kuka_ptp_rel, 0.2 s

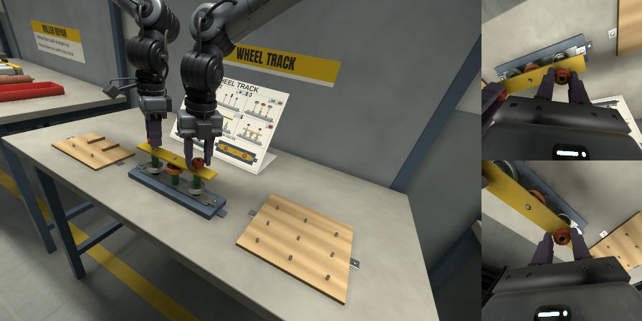R joints 78 20 -127 112 -54 -25 -49, 291 -106 973, 0 1 -100, 73 -68 0, 36. L joints 69 16 -112 104 -68 -27 143, 303 46 979, 0 0 -100, 56 83 0, 30. Torso joints 658. Base. Camera -109 -365 1255, 82 30 -49, 41 -90 14

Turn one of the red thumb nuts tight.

R: PTP_REL {A1 -0.02, A2 -0.02, A3 -0.01, A4 0.04, A5 -0.01, A6 -0.06, A7 0.04}
R: GRIP(0.2)
L: PTP_REL {A1 -0.60, A2 0.04, A3 -0.35, A4 -0.80, A5 0.78, A6 -0.36, A7 -0.93}
L: GRIP(0.0)
